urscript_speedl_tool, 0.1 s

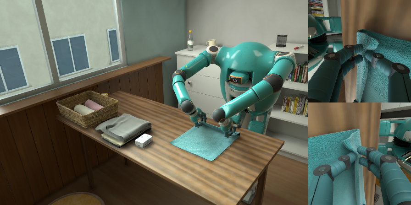R 260 756 1392, 47 71 53, 48 -71 52, 1, tips 0 -14 145, 12 3 148, -12 5 147. L 407 753 1261, 47 70 53, -46 71 -53, 1, tips 0 18 144, 12 -1 147, -12 1 147. Base. Camera 1557, -2 40 92, 100 6 0

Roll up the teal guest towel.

speedl(in_tool([-0.006, 0.001, -0.002, 0.35, -0.01, -0.01]), a=5) # right
rq_move(255) # right
set_thumb([0.000, 0.000, 0.000]) # right
set_index([0.000, 0.000, 0.000]) # right
set_middle([0.000, 0.000, 0.000]) # right
speedl(in_tool([-0.007, 0.004, -0.002, -0.35, 0.00, 0.00]), a=5) # left
rq_move(255) # left
set_thumb([0.000, 0.000, 0.000]) # left
set_index([0.000, 0.000, 0.000]) # left
set_middle([0.000, 0.000, 0.000]) # left
set_base([0.000, 0.000, 0.00])
